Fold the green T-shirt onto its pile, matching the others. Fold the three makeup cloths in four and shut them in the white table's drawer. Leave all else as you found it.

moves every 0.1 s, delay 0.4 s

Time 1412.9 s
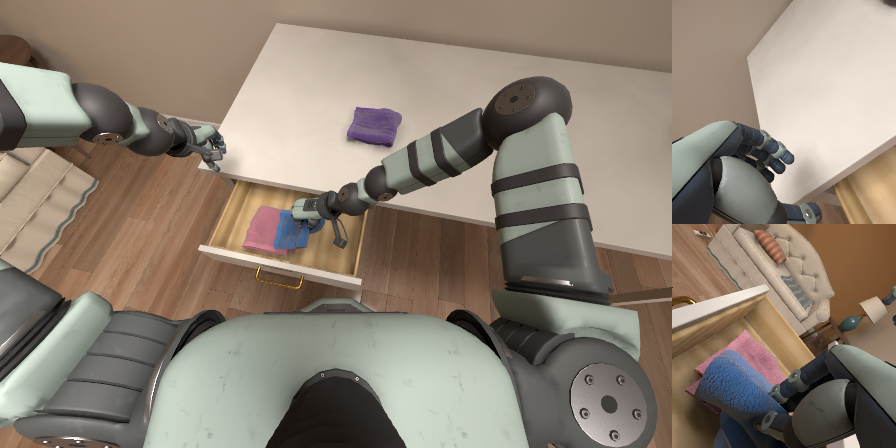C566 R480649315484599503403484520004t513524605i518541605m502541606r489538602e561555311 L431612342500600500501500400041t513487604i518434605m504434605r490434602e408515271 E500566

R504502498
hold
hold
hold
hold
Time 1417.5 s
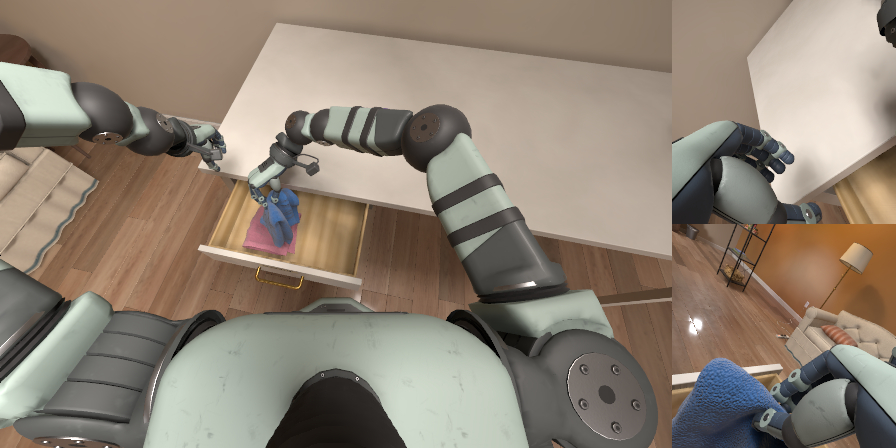C566 R457631321492592461409478466004t515524605i518541605m503540606r489538602e535564310 L431612342500600500501500400041t513487604i518434605m504434605r490434602e409515271 E500566

R501502499
R502506500
R503510500
R504513500
R506514499
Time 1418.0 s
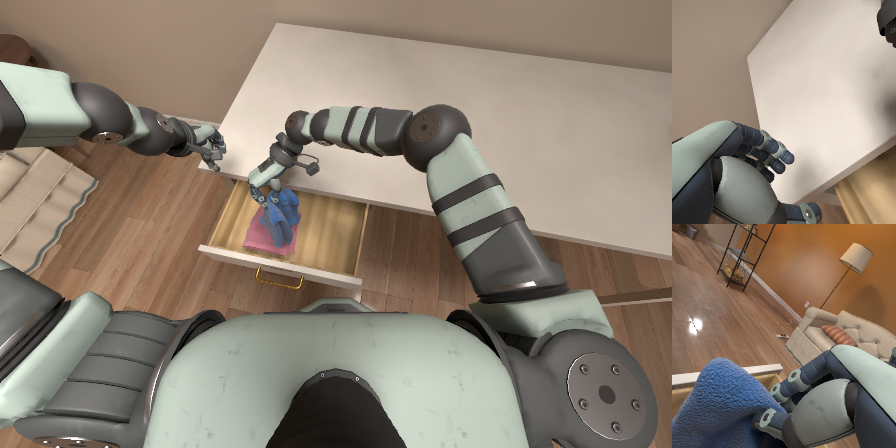C566 R457631321492592461409478466004t515524605i518541605m503540606r489538602e535565310 L431612342500600500501500400041t513487604i518434605m504434605r490434602e409515271 E500566

R507513498501499500500
R510511496502499499500
R512509495503499498500
R514507495503499498500
R514507494503498498500
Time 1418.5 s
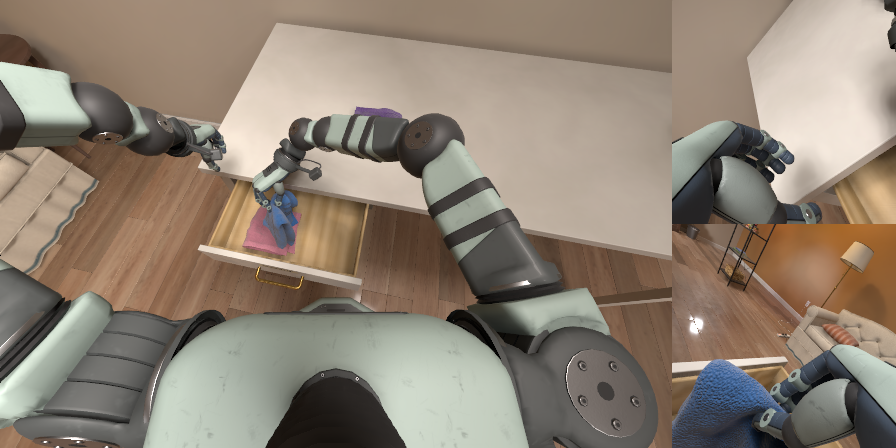C566 R459638322492592461409478466004t515524605i518541605m503540606r489538602e535569310 L431612342500600500501500400041t513487604i518434605m504434605r490434602e409515271 E500566

R514506494504499498500
R514506494504500498500
R514505493504500499500m502489494
R514505493505500499500
R515504493505500499500
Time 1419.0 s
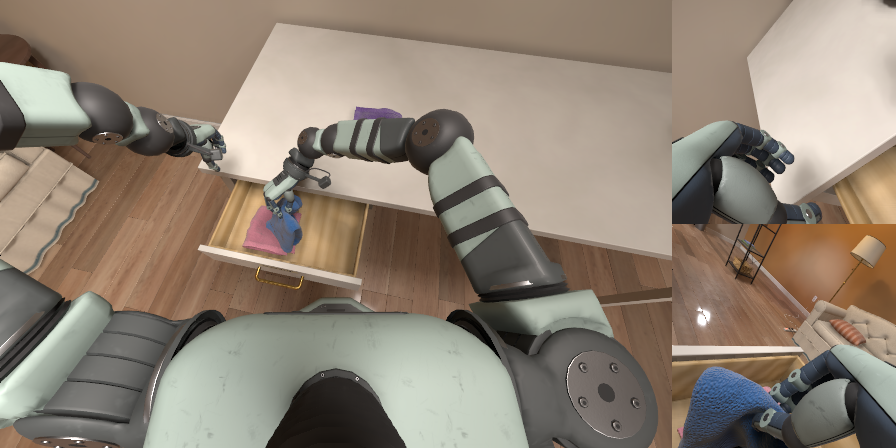C566 R466643320496594465409483462004t515524605i518541605m503540606r489538602e539565310 L431612342500600500501500400041t513487604i518434605m504434605r490434602e409515271 E500566

R515505493505501498500e510493501
R514505493504502498500
R514506493504502499500
R514507494505502499500
R513507494504503498500
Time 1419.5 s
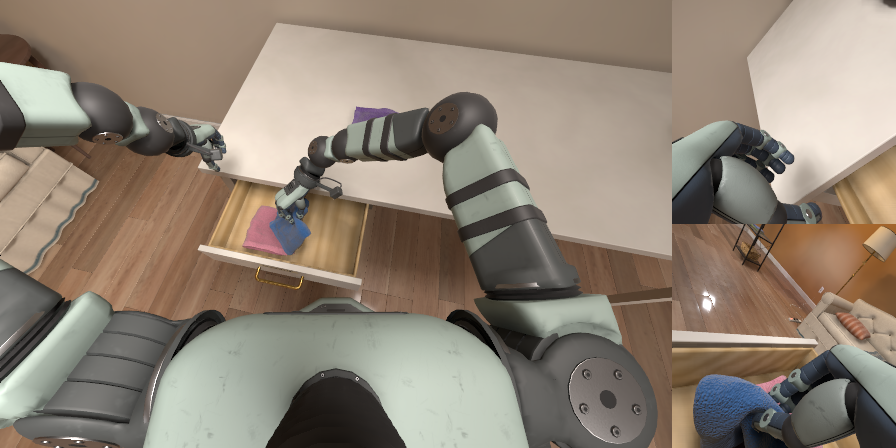C566 R473646317498596474408488462004t515524605i518541605m503540606r489538602e544559311 L431612342500600500501500400041t513487604i518434605m504434605r490434602e409515271 E500566

R513507493504503498500
R512507494504502499500
R510506495503502499500
R508504496502502499500
R505502497
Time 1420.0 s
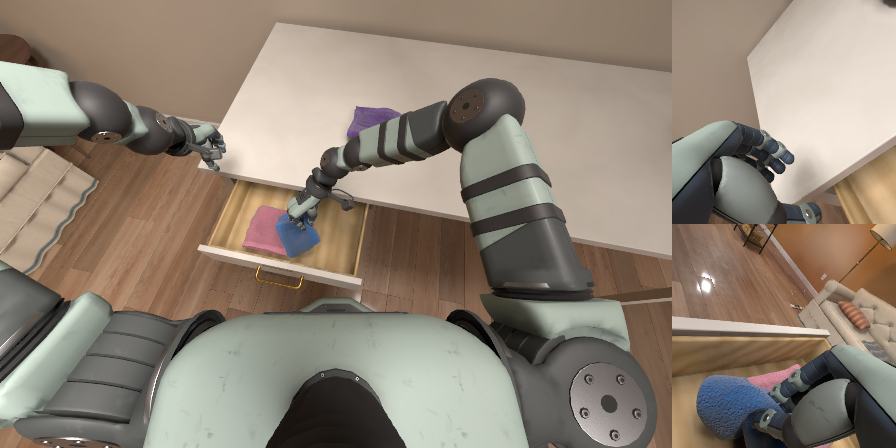C566 R480650314500598481406494466004t515524605i518541605m503540606r489538602e549555311 L431611342500600500501500400041t513487604i518434605m504434605r490434602e409514271 E500566

hold
hold
hold
hold
R503501498501501499500
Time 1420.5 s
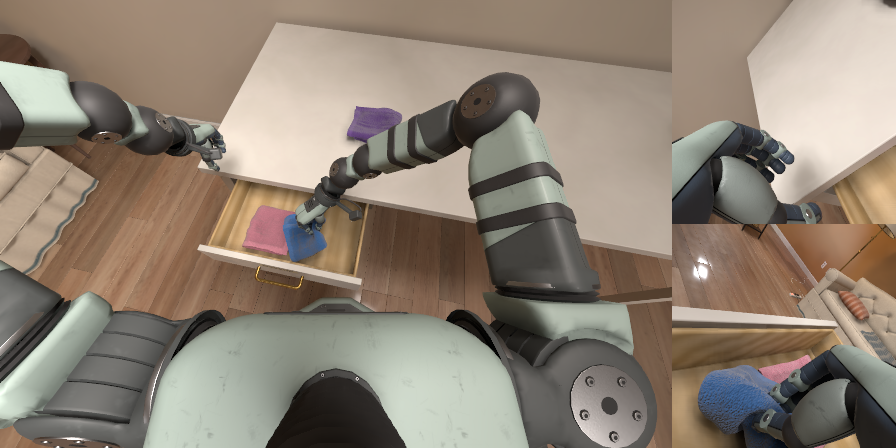C566 R484653313501599485405496468004t515524605i518541605m503540606r489538602e550554311 L431611342500600500501500400041t513487604i518434605m504434605r490434602e409514271 E500566

R506503497502503499500
R510505497503505499500
R513506497504506499500
R513507497504506498500
R513508496504506498500
R512508496504507498500
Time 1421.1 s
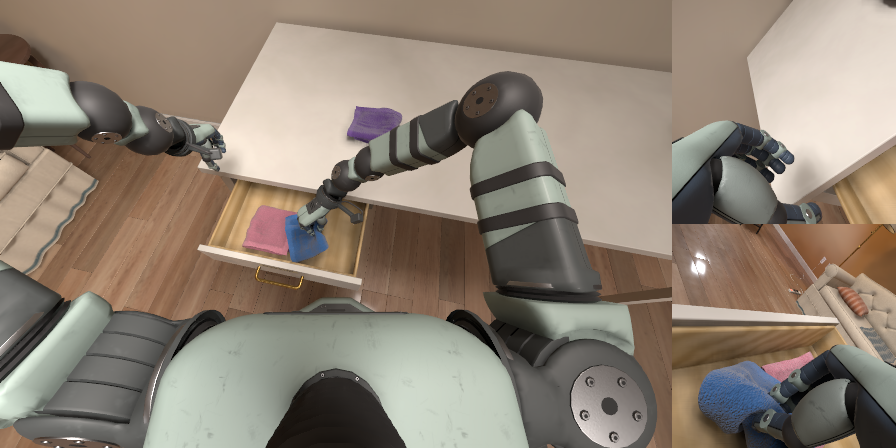C566 R486654312502599488404498472004t515524605i518541605m503540606r489538602e552554311 L431611342500600500501500400041t513487604i518434605m504434605r490434602e409514271 E500566

R512509497504508498500
R512509497503508498500
R512509497503508498500
R512510498503508498500
R512510498502509499500
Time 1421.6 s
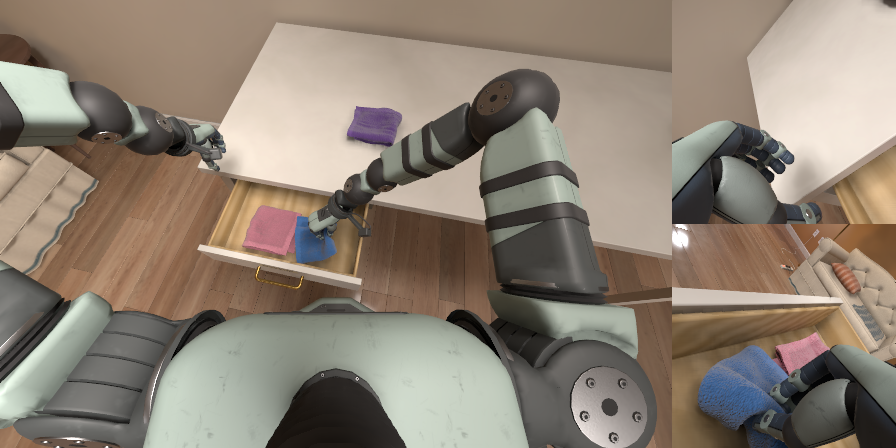C566 R493659311504600495401503485004t514524605i518540605m503540606r489538602e556553311 L431611342500600500501500400041t513487604i518434605m504434605r490434602e409514271 E500566

R511509498502509499500
R510509498502509498500
R510510498502509498500
R510509499501508498500
R508507499500507497500
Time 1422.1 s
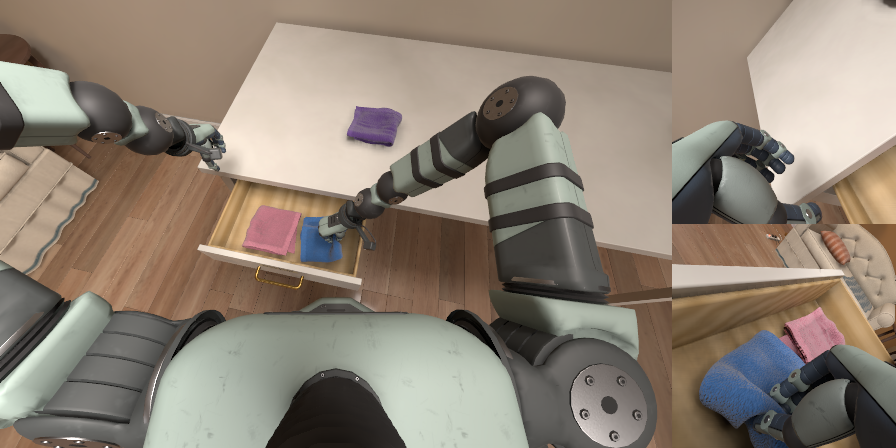C566 R499664310506600498400506502004t513523605i518540605m503540606r489538602e559556311 L431611342500600500501500400041t513487604i518434605m504434605r490434602e408514271 E500566

R505505499499505498500
R502502499500503499500
hold
hold
R501499499t504537483i497480489
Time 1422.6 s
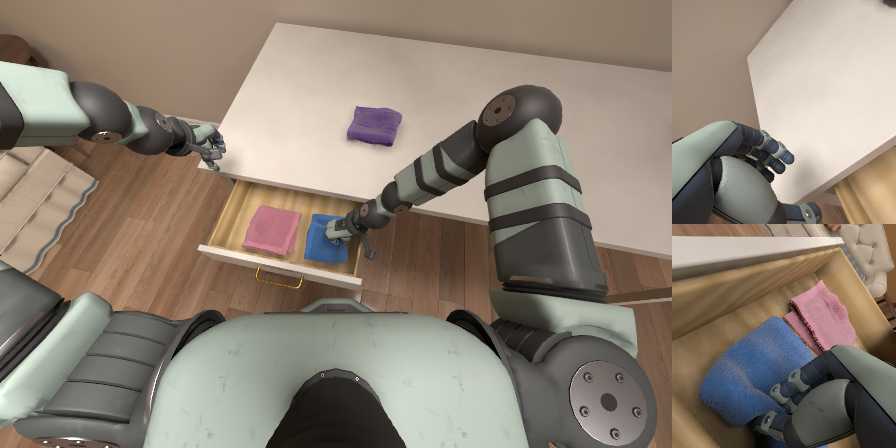C566 R503669310510599498402510515004t513523605i518540605m503540606r489538602e560559311 L431611342500600500501500400041t513487604i518434605m504434605r490434602e408514271 E500566

Rt503528489i498489494m501497496r500506501
R502499499t501509497i500508500m500512500r499514501
Rt500494500i500519502m500519500r499521500
R502499499t500491500i500521500r500521500
Rt500488500i499519499m501515500r501512499
R502500499t500494500i499513498m501507500r501506499
Rt500498500i499509499m500503500
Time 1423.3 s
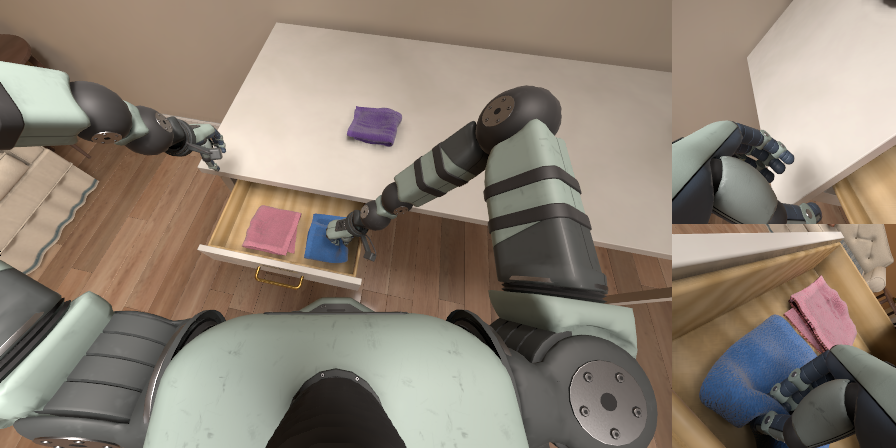C566 R504669310510599499402510517008t513525604i518545605m503547605r489546603e561559311 L431611342500600500501500400041t513487604i518434605m504434605r490434602e408514271 E500566

R502499499t500501500i499505499
Ri499502500
Ri500499500
R502499499i501495501
Ri501494501
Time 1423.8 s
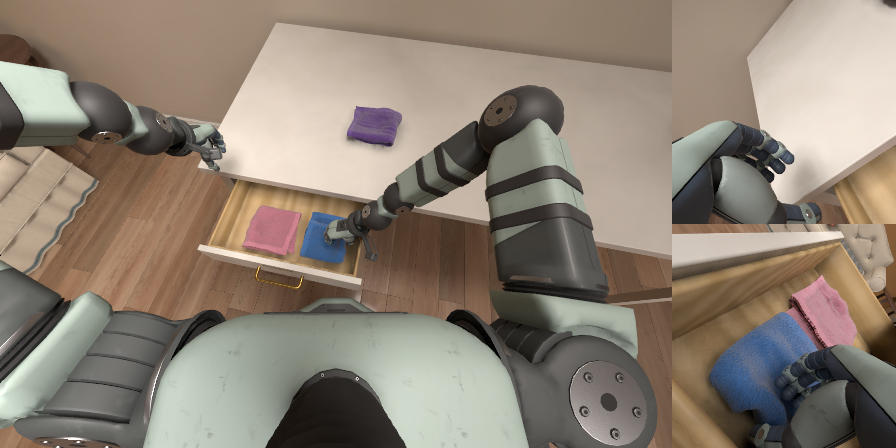C566 R504669310510599499402510517038t512515605i517568604m503563606r489563602e561558311 L431611342500600500501500400041t513487604i518434605m504434605r490434602e408514271 E500566

R501500499
hold
hold
hold
hold
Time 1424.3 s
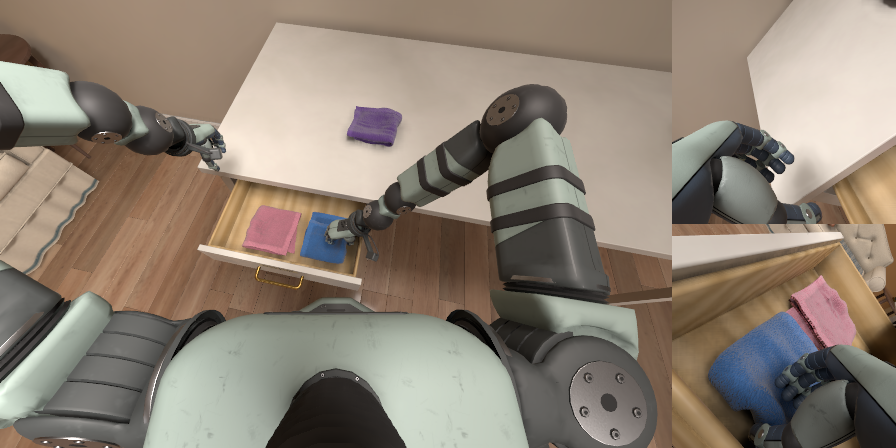C566 R505669310510599499402510517035t513516605i518564605m503563606r489563602e562558311 L431611342500600500501500400041t513487604i518434605m504434605r490434602e408514271 E500566

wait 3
R501496499
R501492499500500501500
R501486499
R501482499500500501500
R501481499500500501500
R501481499500500502500e510488496
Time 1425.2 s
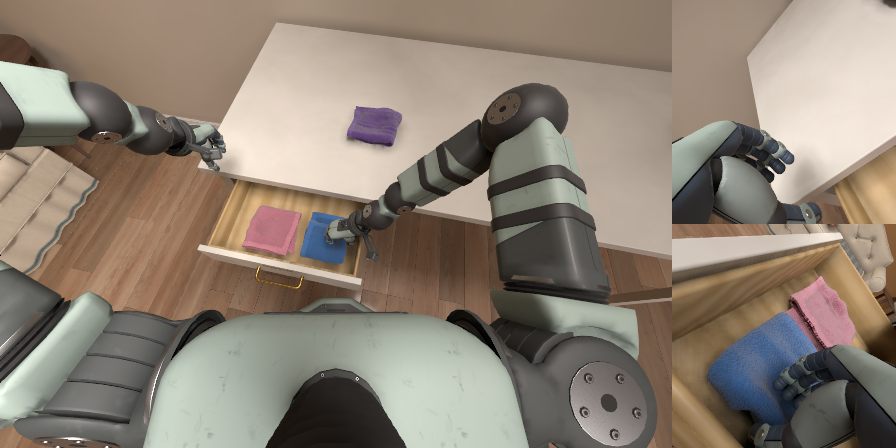C566 R505667309510600498402510517034t513516605i518563605m503563606r489563602e562557311 L431611342500600500501500400041t513487604i518434605m504434605r490434602e409514271 E500566

R500481500501500502500
R500481500501501503500
R501481500
R501481500500501502500
R500481500500501502500
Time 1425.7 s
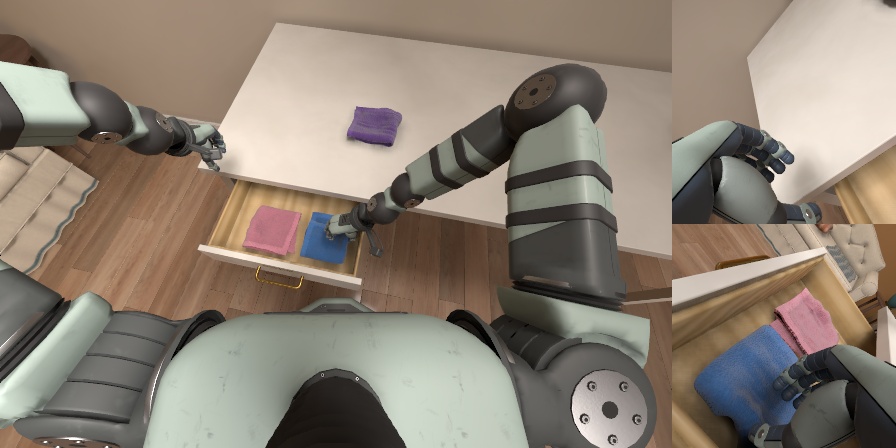C566 R505658310507600499402507517034t513516605i518563605m503563606r489563602e566549309 L431611342500600500501500400041t513487604i518434605m504434605r490434602e408515271 E500566

R501482501500502502500
R502481501500503502500
R502481501501504502500
R502482501501504501500
R502482503500504501500
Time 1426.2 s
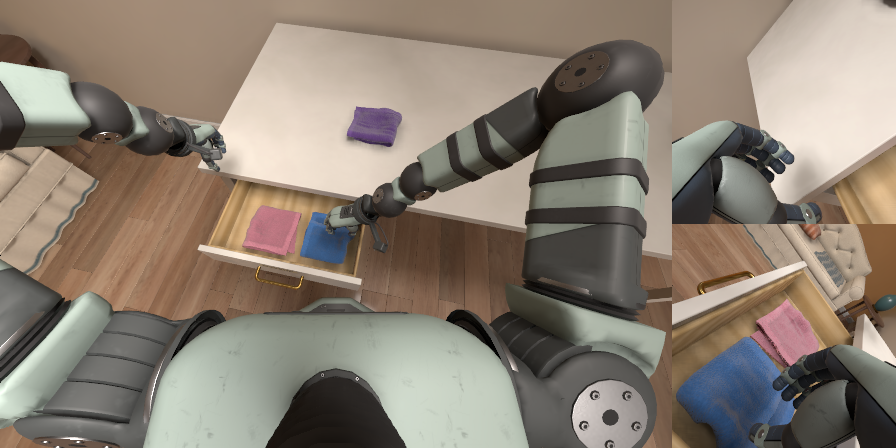C566 R505647310503600499402503519034t513516605i518563605m503563606r489563602e570542305 L431611342500600500501500400041t513487604i518434605m504434605r490434602e408515271 E500566

R502485502500503501500
R502490501
R501495500500501501500
hold
hold
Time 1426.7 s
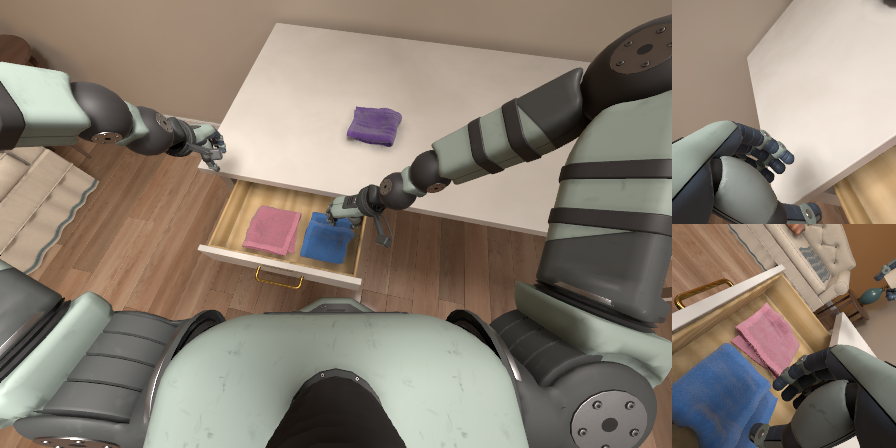C566 R506637312500600500404500527034t513516605i518563605m503563606r489563602e573534301 L431611342500600500501500400041t513487604i518434605m504434605r490434602e408515271 E500566

R502496502500503500500t500498500i500502500m500502500r500502500
R504492506500507500500t500495500i500505500m500505500r500505500
R506489511500512500500t500492500i500508500m500508500r500508500
R508488516500515500500
R509487521500516500500
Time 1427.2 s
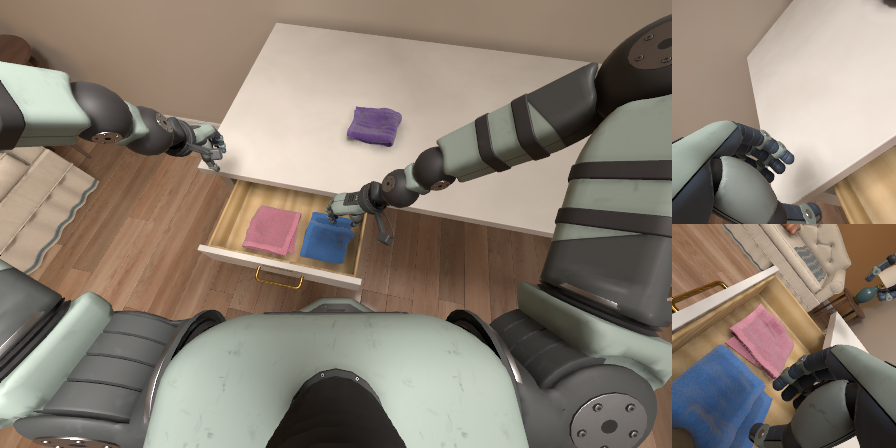C566 R506636312500600500404500529034t513516605i518563605m503563606r489563602e574533300 L431611342500600500501500400041t513487604i518434605m504434605r490434602e408515271 E500566

R509488523500517500500
R509491524500517500500
R510492526501516500500e500497498
R509494526501516500500e498499499
R508495525501517500500e495500501
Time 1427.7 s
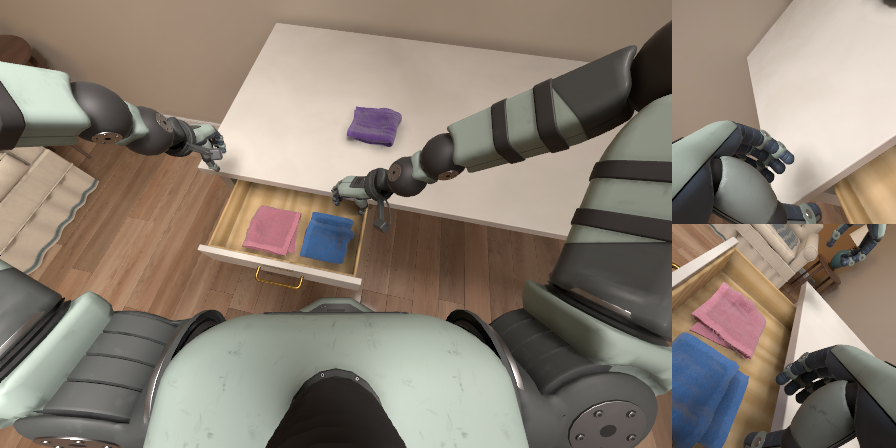C566 R510630322499600499416500554049t512508605i518571605m503571606r489571602e576528297 L431611342500600500501500400041t513487604i518434605m504434605r490434602e408515271 E500566

R508496525501517500500
R509496527501516501500
R510497529501516501500
R510498530501516500500
R510498531502516500500
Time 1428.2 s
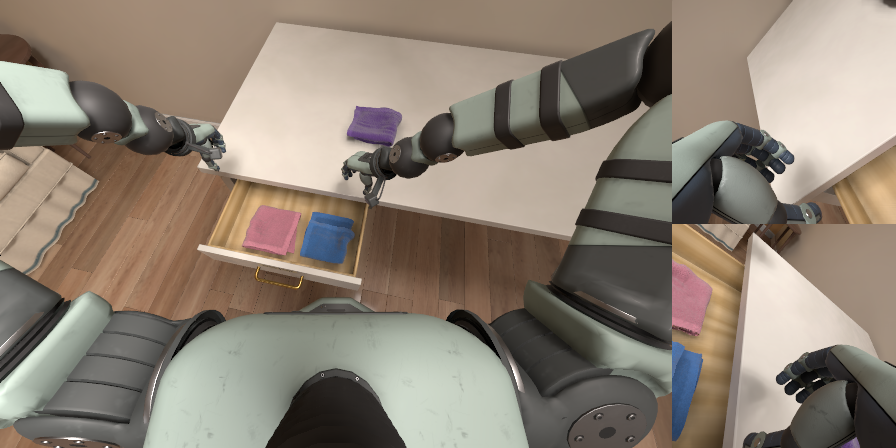C566 R515626339499600501439498580050t512508605i518571605m503571605r489571602e574527296 L431611342500600500501500400041t513487604i518434605m504434605r490434602e408514271 E500566

R510497531502517500500
R509498529501517501500
R509499528501517501500
R509500529502516500500
R510501531502515500500
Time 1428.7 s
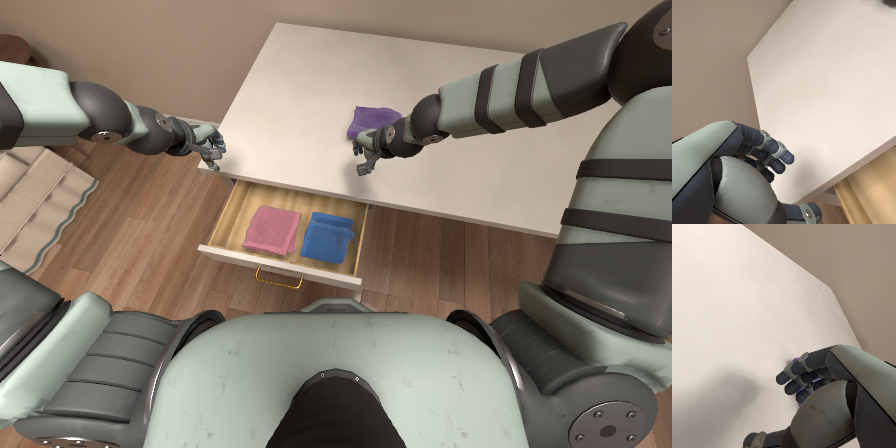C566 R520625354499600503464496593050t512508605i518571605m503571605r489571602e569528298 L431611342500600500501500400041t513487604i518434605m504434605r490434602e408514271 E500566

R510505532501515500500
R510508533502515500500
R509512533502515500500
R508514531502516500500
R507513524502513500500
